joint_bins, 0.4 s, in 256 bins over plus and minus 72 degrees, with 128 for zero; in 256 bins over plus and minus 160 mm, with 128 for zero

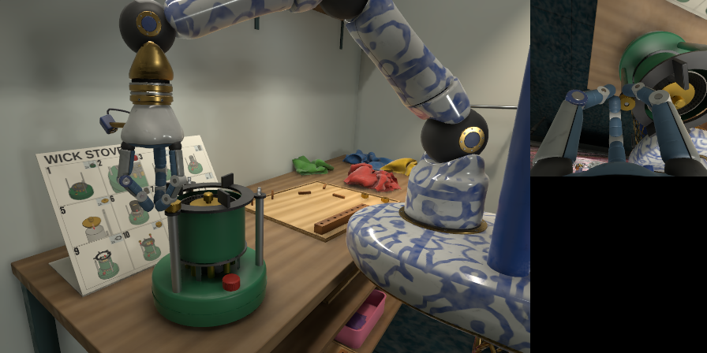R joints -43 37 16 76 -10 67 163, 386 442 225, 0 2 -100, -23 -97 -2, 11, tips 0 -14 147, 13 7 147, -12 0 145. Torso joints 575. Base. Camera -51 717 394, 60 -76 -25, -78 -63 1

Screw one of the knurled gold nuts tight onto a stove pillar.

127 130 128 124 128 131 128 36 128 128 128 128 128 128 129 133 128 128 128 128 128
